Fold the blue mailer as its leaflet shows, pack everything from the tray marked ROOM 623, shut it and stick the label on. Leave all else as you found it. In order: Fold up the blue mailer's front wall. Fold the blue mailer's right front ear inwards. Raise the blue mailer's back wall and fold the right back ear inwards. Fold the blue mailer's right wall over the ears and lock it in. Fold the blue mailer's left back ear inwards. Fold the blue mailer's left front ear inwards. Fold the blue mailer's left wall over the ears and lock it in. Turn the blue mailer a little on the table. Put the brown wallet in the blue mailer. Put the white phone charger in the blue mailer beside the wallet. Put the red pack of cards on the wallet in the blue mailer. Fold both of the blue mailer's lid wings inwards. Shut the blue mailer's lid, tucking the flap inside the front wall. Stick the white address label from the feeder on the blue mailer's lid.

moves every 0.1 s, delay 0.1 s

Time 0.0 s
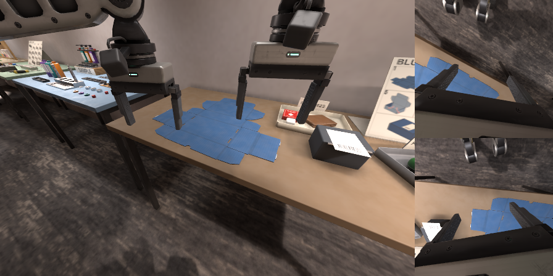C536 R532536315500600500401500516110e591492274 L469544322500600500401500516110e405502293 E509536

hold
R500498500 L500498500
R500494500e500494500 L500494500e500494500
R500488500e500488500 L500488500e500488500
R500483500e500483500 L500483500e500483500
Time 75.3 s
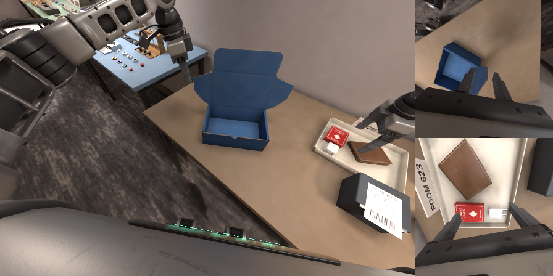C555 R644603320500600500460500408107e626541250 L483571368522598499492503600040e424532315 E509555

R539502491500482499500 L491487508502518498500
R536502492500483500500 L492488507502517498500
R523502495500489500500 L496493505501510499500
R509500499 L498497502500504500500
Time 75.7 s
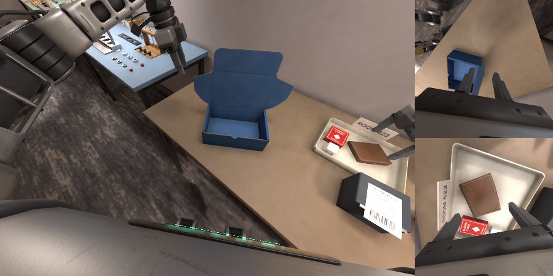C555 R657604316499600500481500402107e625542253 L479566371524597497514500599040e426530316 E509555

R502499501500499499500
R500500500 L500500500
hold
hold
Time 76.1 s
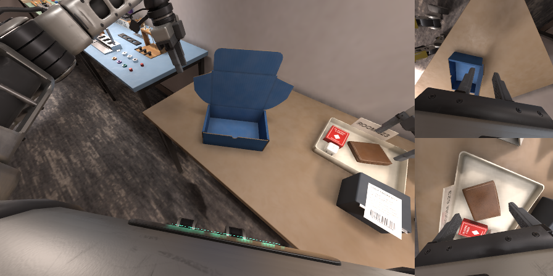C555 R658604317500600500483500401107e625542253 L479566371524597496515500599040e426530316 E509555

R499513501500498500500
R497526501500497500500
R497531501500497500500
R499528501
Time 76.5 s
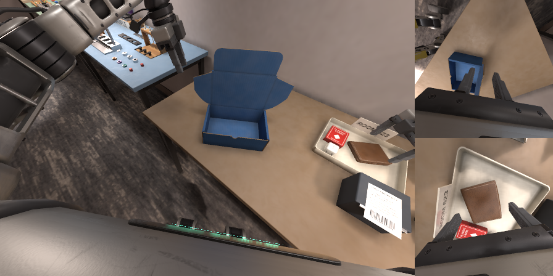C555 R658612317500600500486500401107e624545254 L479566371524597496515500599040e426530316 E509555

R500523501
R500517500
R500509500
hold
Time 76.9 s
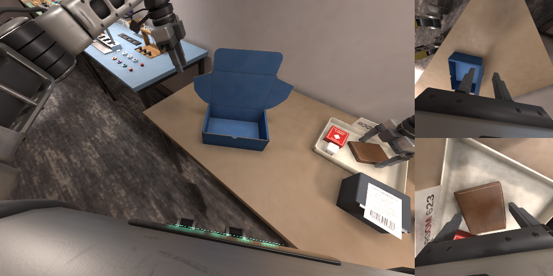C555 R658621317500600500487500401107e622548256 L479566371524597496515500599040e426530316 E509555

hold
hold
hold
R500499500500500500475
hold
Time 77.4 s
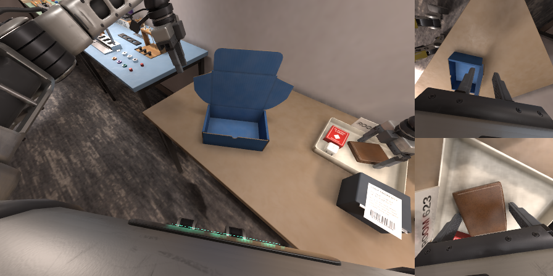C555 R658621317500600500487500401102e622548256 L479566371524597496515500599040e426530316 E509555

R500500500
hold
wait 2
R500484500
R498469500
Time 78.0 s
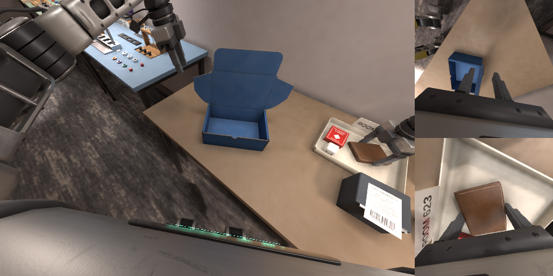C555 R657620317500600500487500401088e623547256 L479566371524597496515500599040e426530316 E509555

R485467503
R470473506
R459483509
R453491510e503494496
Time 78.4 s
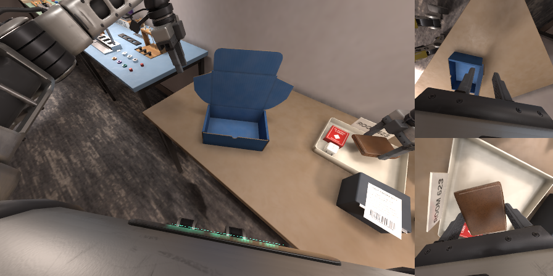C555 R649607319501600500487500401088e626543250 L479566371524597496515500599040e426530316 E509555

R451495510e501496501
R451495510
R450496510
R450496511
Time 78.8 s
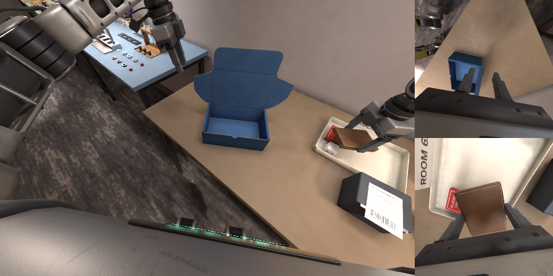C555 R627604323500600500487500401088e626542252 L479565371524597496515500599040e426530316 E509555

R451495511
R451495510
R450495510500501500500
R450495511
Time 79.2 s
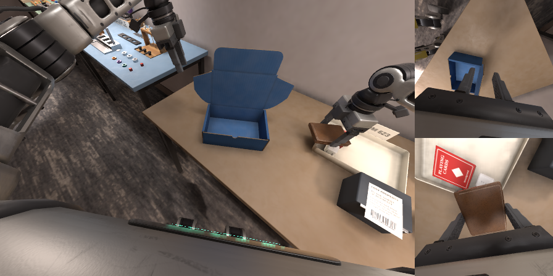C555 R605602328500600500486500401088e622545259 L479565371524597496515500599040e426530316 E509555

R451495511
R451495510
R451495510e483501525
R450495511500500501500
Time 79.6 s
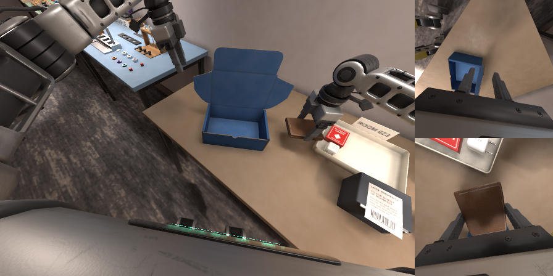C555 R583600332501600500486500401088e615546270 L479565371524597496515500599040e426530316 E509555

R451495511
R451495510
R451495510
R451495510
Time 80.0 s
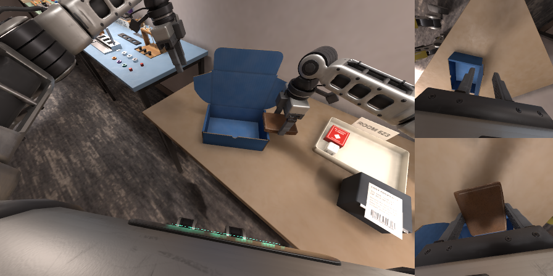C555 R561598337500600500485500401088e604548282 L479565371524597496515500599040e426530316 E509555

R451496511
R453500510
R467518506
R482537503
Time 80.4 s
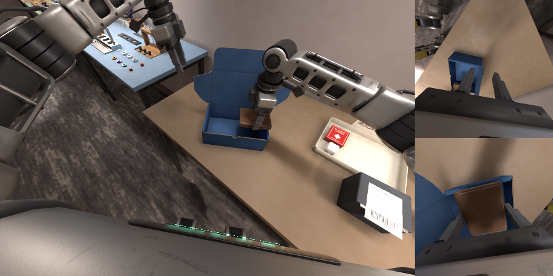C555 R540598341500600500486500401088e590550290 L479565371524597496515500599040e426530316 E509555

R493547502e491517498
R498546501
R500533500
R500519499
